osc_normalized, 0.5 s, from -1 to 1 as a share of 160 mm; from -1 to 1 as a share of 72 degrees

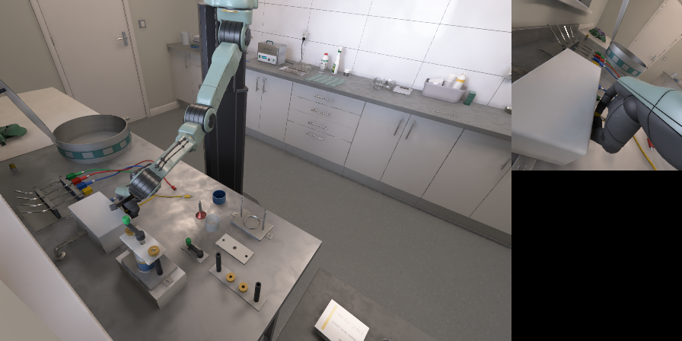R 472 -515 36, -6 -11 -99, -91 -41 10, 0, tips 22 43 127, 25 68 130, 8 54 76, -13 52 67. Base. Camera 1231 -344 745, -74 32 -59, 35 94 7

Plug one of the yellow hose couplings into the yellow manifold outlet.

[0.046, -0.045, 0.001, 0.002, 0.004, 0.033, 1.00, 0.000, 0.000, 0.000, 0.000, 0.000, 0.000, 0.000, 0.000, 0.000, 0.000, 0.000, 0.000, 0.000, 0.000, 0.000]
